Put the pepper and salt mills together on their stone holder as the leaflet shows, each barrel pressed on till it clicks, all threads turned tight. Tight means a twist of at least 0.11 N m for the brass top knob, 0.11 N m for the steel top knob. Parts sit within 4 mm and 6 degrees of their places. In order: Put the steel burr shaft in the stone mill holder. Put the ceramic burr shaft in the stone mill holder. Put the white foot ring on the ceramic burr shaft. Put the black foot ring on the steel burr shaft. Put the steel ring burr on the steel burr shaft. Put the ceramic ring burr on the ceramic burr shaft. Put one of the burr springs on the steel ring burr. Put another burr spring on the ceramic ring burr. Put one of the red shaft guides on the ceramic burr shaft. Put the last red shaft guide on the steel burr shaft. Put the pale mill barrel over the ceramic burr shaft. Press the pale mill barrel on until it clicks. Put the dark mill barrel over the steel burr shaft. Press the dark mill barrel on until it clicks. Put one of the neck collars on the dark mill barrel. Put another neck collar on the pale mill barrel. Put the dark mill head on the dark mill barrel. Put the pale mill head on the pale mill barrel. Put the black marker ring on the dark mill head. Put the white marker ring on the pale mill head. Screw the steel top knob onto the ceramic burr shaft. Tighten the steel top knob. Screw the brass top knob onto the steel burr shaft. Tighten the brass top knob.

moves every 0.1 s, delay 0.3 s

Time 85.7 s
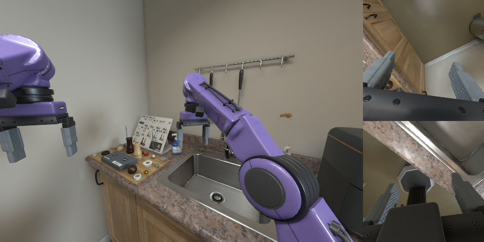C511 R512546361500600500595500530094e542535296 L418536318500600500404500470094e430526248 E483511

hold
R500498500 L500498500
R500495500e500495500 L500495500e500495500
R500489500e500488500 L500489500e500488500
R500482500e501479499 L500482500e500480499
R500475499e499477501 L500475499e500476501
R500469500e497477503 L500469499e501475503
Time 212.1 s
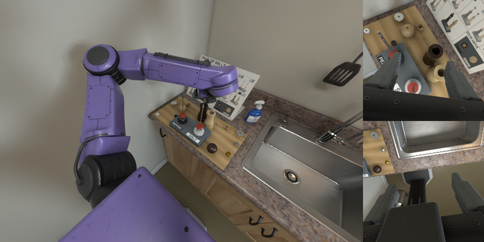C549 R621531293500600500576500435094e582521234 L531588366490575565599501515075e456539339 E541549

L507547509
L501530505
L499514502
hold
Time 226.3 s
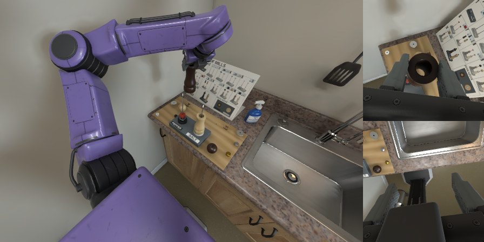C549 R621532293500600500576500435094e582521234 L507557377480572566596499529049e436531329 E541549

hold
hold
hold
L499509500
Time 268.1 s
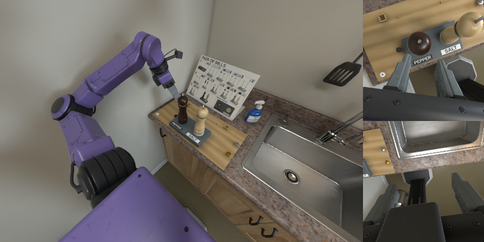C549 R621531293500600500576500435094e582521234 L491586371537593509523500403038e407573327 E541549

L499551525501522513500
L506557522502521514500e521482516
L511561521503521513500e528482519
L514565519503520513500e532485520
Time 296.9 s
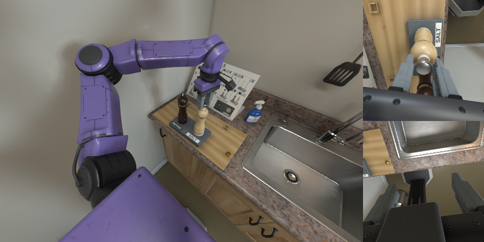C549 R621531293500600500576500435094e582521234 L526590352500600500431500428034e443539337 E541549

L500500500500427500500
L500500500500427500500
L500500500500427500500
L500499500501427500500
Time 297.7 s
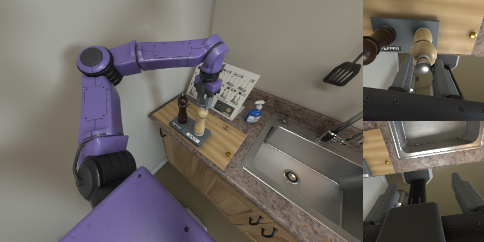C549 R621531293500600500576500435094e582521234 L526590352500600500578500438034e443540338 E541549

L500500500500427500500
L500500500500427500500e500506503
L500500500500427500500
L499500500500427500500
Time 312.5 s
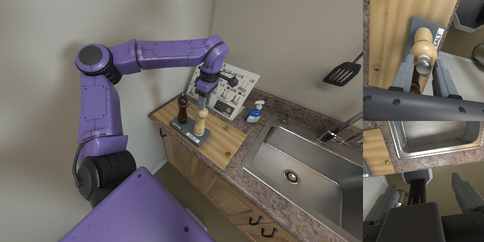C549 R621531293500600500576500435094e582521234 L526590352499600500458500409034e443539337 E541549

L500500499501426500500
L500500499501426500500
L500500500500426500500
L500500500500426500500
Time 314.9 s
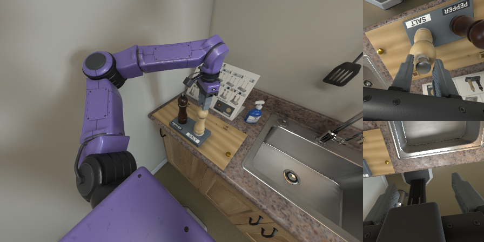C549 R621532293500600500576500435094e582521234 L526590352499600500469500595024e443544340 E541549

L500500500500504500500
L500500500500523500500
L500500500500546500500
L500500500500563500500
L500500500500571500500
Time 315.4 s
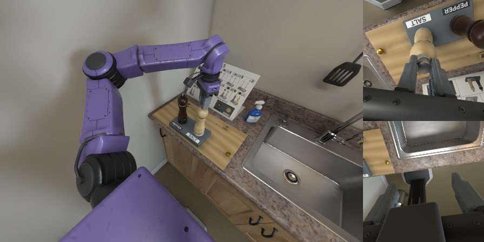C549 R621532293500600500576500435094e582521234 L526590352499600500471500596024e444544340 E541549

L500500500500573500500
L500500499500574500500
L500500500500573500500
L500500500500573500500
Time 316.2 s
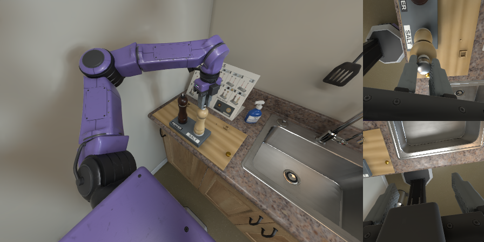C549 R621532293500600500576500435094e582521234 L526590352500600500594500535024e443541338 E541549

L500499499500574500500
L500499499500573500500
L500499500500573500500
L500499500500573500500
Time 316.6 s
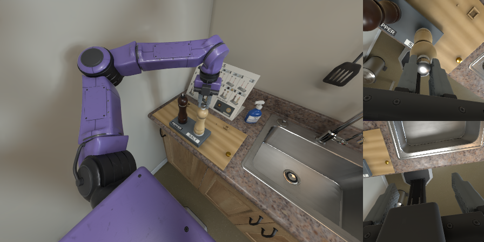C549 R621532293500600500576500435094e582521234 L526590352500600500588500453024e443540338 E541549

L500499500500574500500
L500499500500574500500
L500499499500574500500
L500499500500574500500
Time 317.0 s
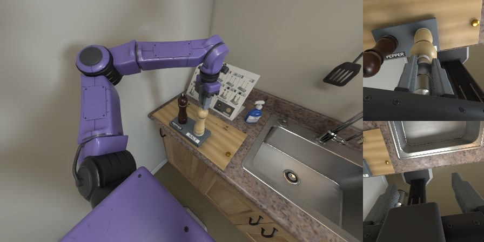C549 R621532293500600500576500435094e582521234 L526590352500600500525500403024e443539337 E541549

L500499500500574500500
L500499500500574500500
L500499500500574500500
L500499499500574500500
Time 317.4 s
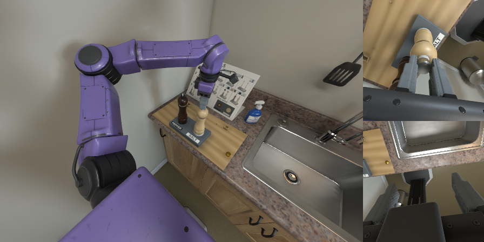C549 R621532293500600500576500435094e582521234 L526590352500600500444500417024e443538337 E541549

L500499499500573500500
L500499499500570500500
L500499500500550500500
L500499500500528500500
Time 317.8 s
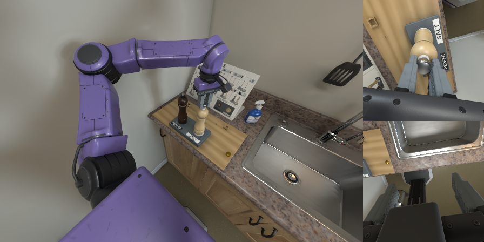C549 R621532293500600500576500435094e582521234 L526590352500600500401500486024e443538336 E541549

hold
hold
hold
hold
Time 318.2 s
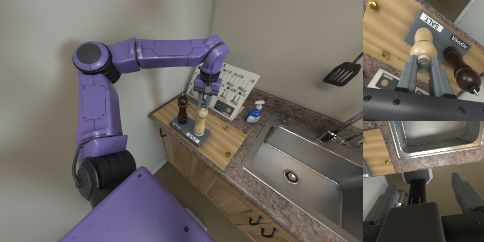C549 R621532293500600500576500435094e582521234 L526590352500600500408500539024e444537336 E541549

hold
hold
L499498499
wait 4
L500499500500500500510
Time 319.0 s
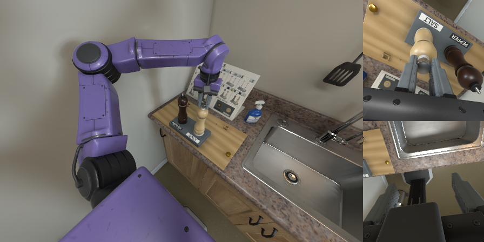C549 R621532293500600500576500435094e582521234 L526590352500600500408500540024e443537336 E541549

hold
hold
hold
L500500500500488500500
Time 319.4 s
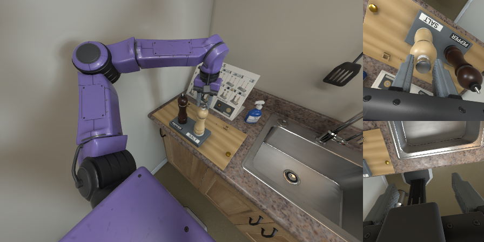C549 R621532293500600500576500435094e582521234 L526590352500600500408500540034e443537336 E541549

L500500500500465500500
L500500499500444500500e500504502
L500500499500432500500
L500500500500428500500
L500500500500427500500
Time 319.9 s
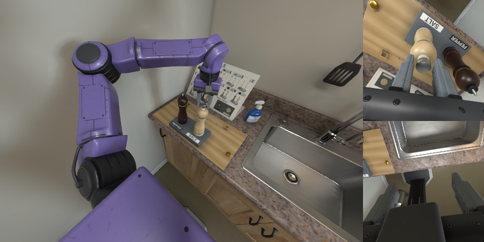C549 R621532293500600500576500435094e582521234 L526590352500600500402500520034e443537336 E541549

L500500500500426500500
L500500500500426500500
L500500500500426500500
L500500500501427500500
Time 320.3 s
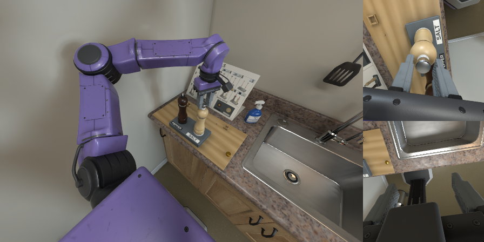C549 R621531293500600500576500435094e582521234 L526590352500600500418500443034e443538337 E541549

L500500500501427500500
L500500499501427500500
L500500499500426500500
L500500499500426500500
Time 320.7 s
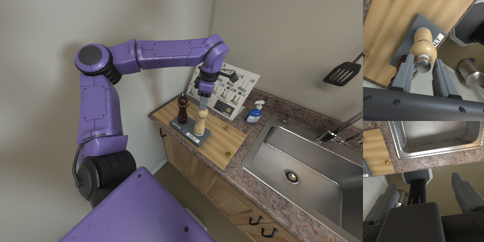C549 R621531293500600500576500435094e582521234 L526590352500600500488500401034e443539337 E541549

L500500500500426500500
L500500500500426500500e499506503
L500500500500426500500
L500500500501427500500
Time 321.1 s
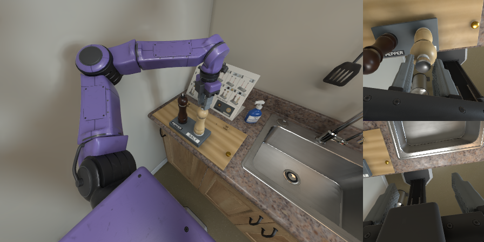C549 R621531293500600500576500435094e582521234 L526590352500600500565500424034e443540337 E541549

L500500500501427500500
L500499500501427500500
L500499500500426500500
L500500500500426500500
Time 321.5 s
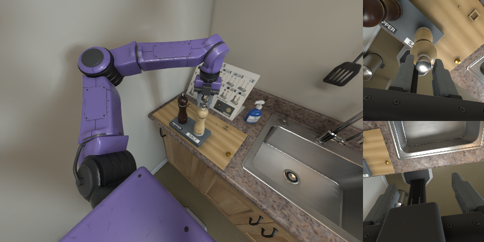C549 R621531293500600500576500435094e582521234 L526590352500600500600500498034e443541338 E541549

L500500500500426500500
L500500500500426500500
L500500500500426499500
L500500500500427500500
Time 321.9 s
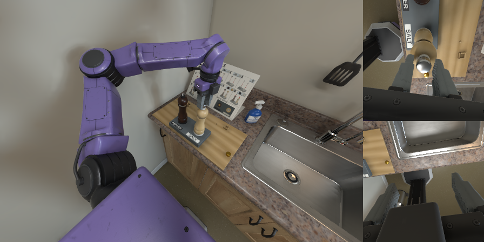C549 R621531293500600500576500435094e582521234 L526590352499600500568500573034e443542339 E541549

L500500499500439500500
L500500499500461500500
hold
hold
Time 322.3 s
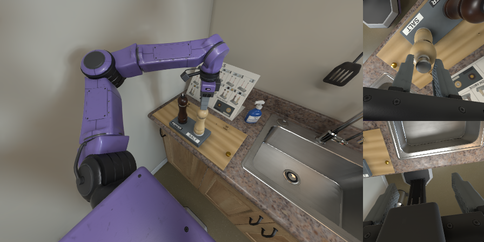C549 R621531293500600500576500435094e582521234 L526590352500600500492500600034e443543339 E541549

hold
hold
hold
hold
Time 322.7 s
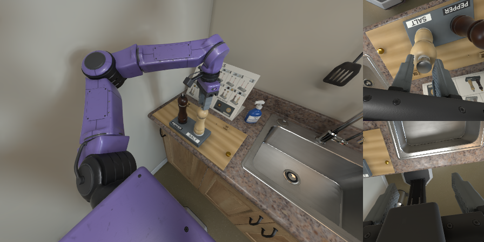C549 R621531293500600500576500435094e582521234 L526590352500600500468500595034e443544339 E541549

hold
L500500500
hold
hold
L500500500500500500466
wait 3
L500500500500512500500
L500500500500534500500
L500501500500555500500
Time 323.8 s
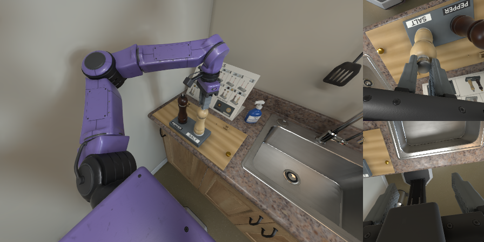C549 R621531293500600500576500435094e582521234 L526590352500600500468500595024e443544339 E541549

L500501500500567500500
L500501500500571500500
L500501500500572500500
L500501500500572500500
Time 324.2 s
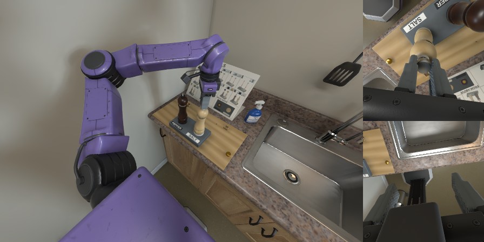C549 R621531293500600500576500435094e582521234 L526590352500600500516500599024e443543339 E541549

L500501500500572500500
L500501500500572500500
L500501500500572500500
L500501500500572500500
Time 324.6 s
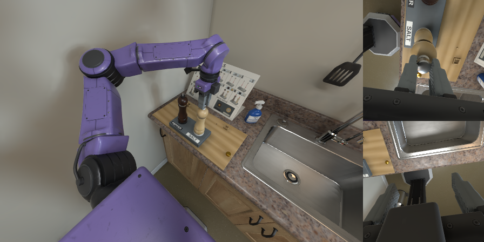C549 R621531293500600500576500435094e582521234 L526590352500600500583500555024e443542338 E541549

L500501500500572500500
L500501500500572500500
L500501500500572500500
L500501500500572500500
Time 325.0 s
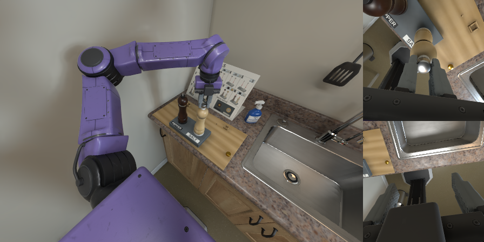C549 R621531293500600500576500435094e582521234 L526590352500600500597500477024e443540338 E541549

L500501500500572500500
L500502500500572500500
L500502500500572500500
L500502500500572500500
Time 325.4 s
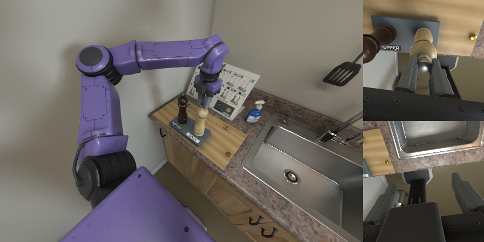C549 R621531293500600500576500435094e582521234 L526590352500600500550500413024e443539337 E541549

L500502500500572501500
L500502500500572501500
L500502500500572501500
L500502500499572500500
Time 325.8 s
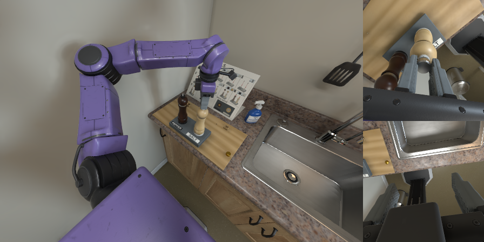C549 R621531293500600500576500435094e582521234 L526590352500600501471501404024e443539337 E541549

L500502500499572500500
L500502500499572500500
L500502501500572501500
L500502501500564501500
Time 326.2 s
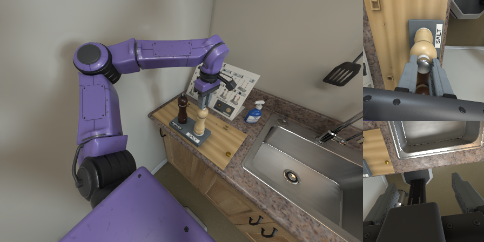C549 R621531293500600500576500435094e582521234 L526590352500600500410500456024e443538336 E541549

L500502501500549500500
L500501500500531500500
L500501500500516500500
hold
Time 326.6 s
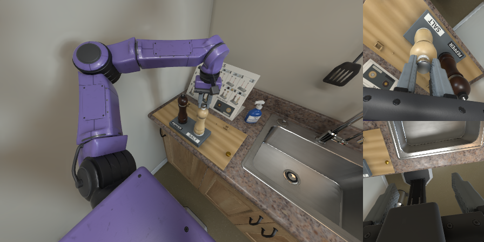C549 R621531293500600500576500435094e582521234 L526590352500600500404500527025e444537336 E541549

hold
hold
hold
L500501500500507500500
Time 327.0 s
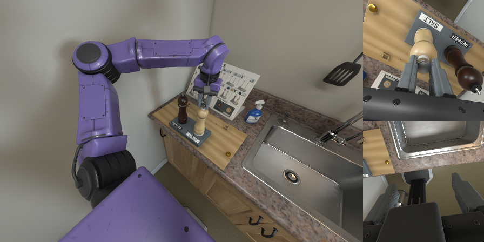C549 R621531293500600500576500435094e582521234 L526590352500600500408500540024e444537336 E541549

L500501500500512500500
L500501500500512500500
L500501500500508500500
hold
hold
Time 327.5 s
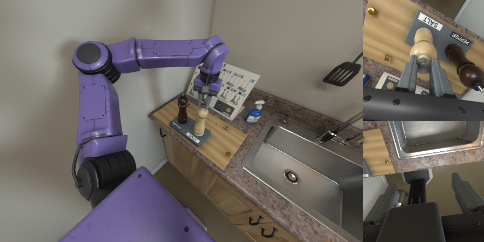C549 R621531293500600500576500435094e582521234 L526590352500600500412500548024e444537336 E541549

hold
L500501500500501500517
hold
hold
hold
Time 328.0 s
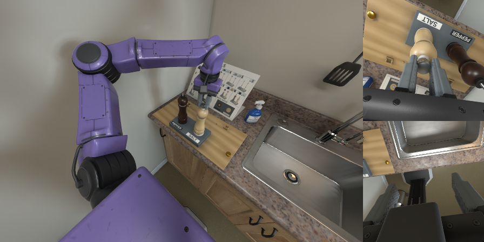C549 R621531293500600500576500435094e582521234 L526590352500600500413500550024e444537336 E541549

L500497500500500500508
L504484499499497500500
L511472496497494501500
L526473487497488502500
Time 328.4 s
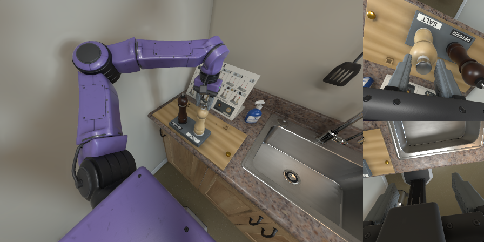C549 R621531293500600500576500435094e582521234 L526591352500600500414500551049e443537336 E541549

L541486477497482502500
L550507470498478501500
L550524469499477500500
L544540471499476500500e536515509
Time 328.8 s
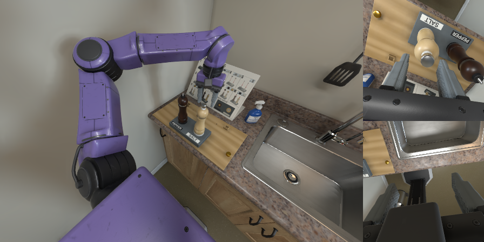C549 R621531293500600500576500435094e583521234 L530583350499600497410500543049e452533334 E541549

L536550474500476499500
L528557476501477499500
L523561478502478499500
L520563478501479499500
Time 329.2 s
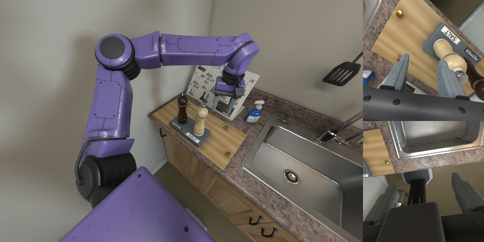C549 R621532293500600500576500435094e582521234 L546591341498600496402499518049e464536337 E541549

L519564477501479499500
L518564474500481499500
L517562471499483499500
L515556472501486499500
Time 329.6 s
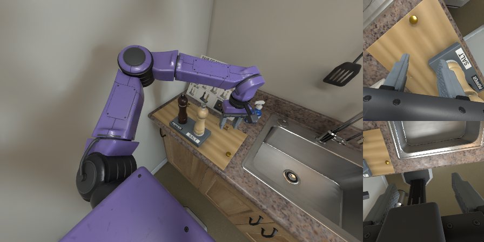C549 R621532293500600500576500435094e582521234 L554611334499600497400499493049e473543339 E541549

L514548475503488500500
L510532483
hold
L501505497501499499500
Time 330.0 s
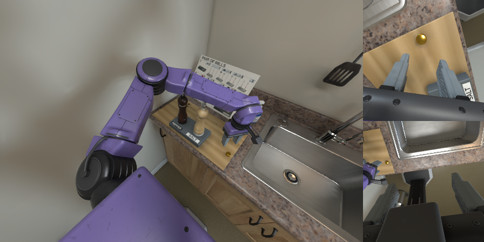C549 R621532293500600500576500435094e582521234 L560630325500600497403499475049e482551340 E541549

hold
L499500500
hold
L501505500
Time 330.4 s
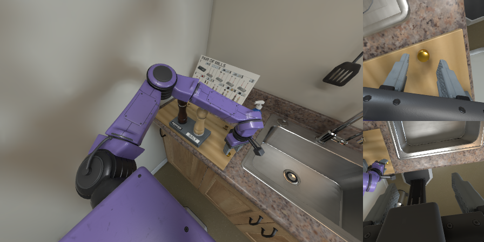C549 R621532293500600500576500435094e582521234 L561636322500600500405500470049e484553339 E541549

L501514500
L500521501
L499524501
L500521501
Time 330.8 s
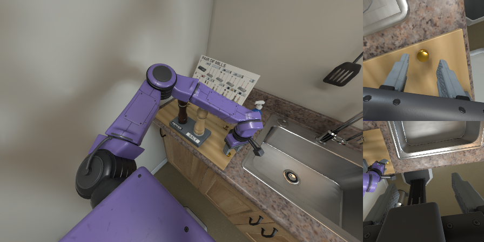C549 R621532293500600500576500435094e582521234 L562637322500600500405500470049e485554340 E541549

L500518500
L500512500
hold
hold
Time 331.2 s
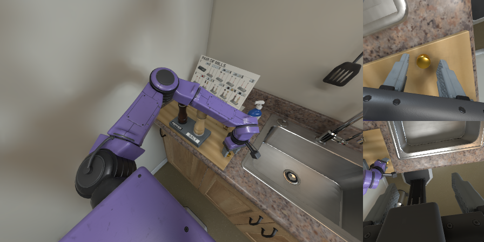C549 R621532293500600500576500435094e582521234 L562644322500600500405500470049e486557340 E541549

hold
hold
L500500500500500500460
L500500500500500500460
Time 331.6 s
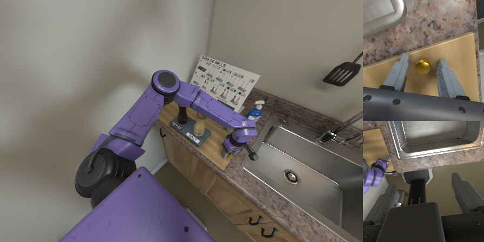C549 R621532293500600500576500435094e582521234 L561647322500600500405500470049e487558340 E541549

L500500500500500500460
L500500500500500500476
hold
hold
L499492503500499500500
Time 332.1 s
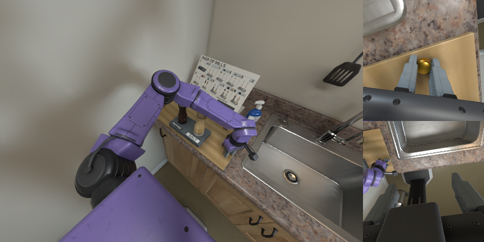C549 R621532293500600500576500435094e582521234 L562647322500600500405500470024e487558340 E541549

L496478509500496500500
L493462517500493500500
L488451523500490500500
L485445528500488500500
L484443531500487501500
L483443532500486501500
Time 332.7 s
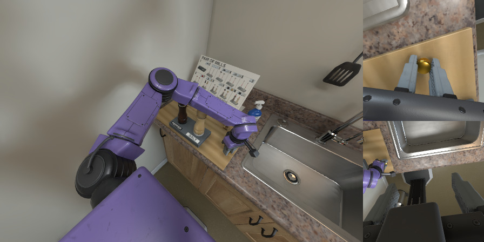C549 R621532293500600500576500435094e582521234 L560639325500600500406500465024e482553341 E541549

L482443533500486501500
L481444533500485500500
L480444534500485500500
L479446534500484500500
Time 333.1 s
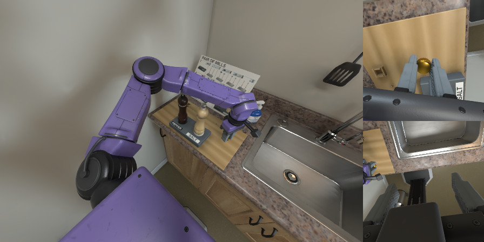C549 R621532293500600500576500435094e582521234 L555621335500600500412500452024e472545340 E541549

L477447535500483501500
L474450536500482501500
L469454538500481501500
L462461538500481501500
